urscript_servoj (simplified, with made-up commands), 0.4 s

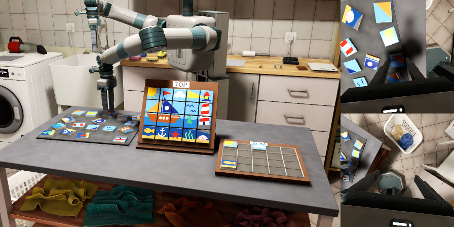R joints 115 53 -94 115 -69 98 -96, 508 -280 300, 0 0 -100, -35 -94 0, 128. L joints 97 23 -113 102 92 -69 32, 578 77 43, 0 0 -100, -71 -70 0, 60. Torso joints 669. Base. Camera 1128 1608 610, -48 -81 -35, -86 51 0
right: servoj([2.0092, 0.9262, -1.6397, 2.0150, -1.2101, 1.7090, -1.6745])
right: rq_move(0)
left: servoj([1.7012, 0.4001, -1.9755, 1.7878, 1.6137, -1.1986, 0.5635])
left: rq_move(135)
set_torso([0.669])
set_base([0.000, 0.000, 0.0000])

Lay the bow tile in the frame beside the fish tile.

left: servoj([1.6733, 0.3942, -1.9851, 1.7728, 1.5907, -1.1851, 0.5561])
set_base([0.000, 0.000, -0.0001])
